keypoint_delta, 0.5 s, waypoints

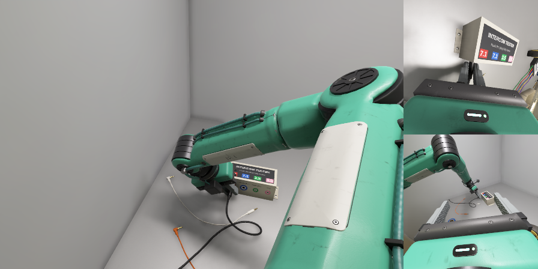R 463 296 264, -87 7 48, 48 5 87, 110. L 90 564 514, 55 81 19, 83 -51 -23, 12. Camera 591, 1 58 81, 100 -1 0

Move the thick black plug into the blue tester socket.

R500500501 L495499483490507504510494499
